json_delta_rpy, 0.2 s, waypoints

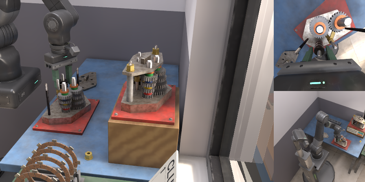R 370 -132 102, 0 0 -100, -51 -86 0, 44. Base. Camera 748 -1104 566, -10 90 -44, 99 12 3

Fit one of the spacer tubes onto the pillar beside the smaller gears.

{"arm": {"position": {"x": 0.0, "y": 0.0, "z": 50.0}, "rotation": {"roll": -0.1, "pitch": 0.0, "yaw": 0.3}}, "base": {"forward": 0.1, "left": 0.2, "turn_left": 0.0}}
